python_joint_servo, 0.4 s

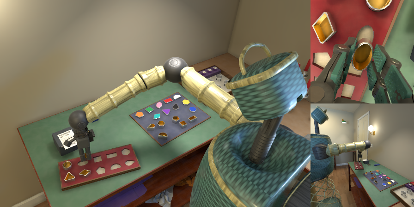R joints 98 3 68 83 102 70 7, 732 213 76, -1 0 -100, 93 -36 -1, 30. Torso joints 642. Camera -117 576 1156, 55 -53 -65, -67 -75 4
arm.servo_j([1.709, 0.058, 1.182, 1.446, 1.774, 1.214, 0.117])
arm.gripper.move(0.030)
torso.move(0.642)

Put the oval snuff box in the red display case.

arm.servo_j([1.691, 0.029, 1.180, 1.403, 1.773, 1.213, 0.107])
arm.gripper.move(0.022)
